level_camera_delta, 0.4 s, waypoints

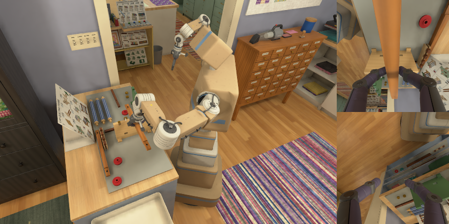R 62 816 1385, -17 99 3, -17 0 -98, 50, tips 0 -34 146, 0 33 147. L -160 856 795, -19 90 38, -90 0 -44, 17, tips 0 17 145, 0 -17 146. Base. Camera 1116, 2 69 73, 100 -3 0

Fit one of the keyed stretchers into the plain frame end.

R499500500499500499501t500499500i500500500 L499500500500500500486t500472484i500542473 B488518500
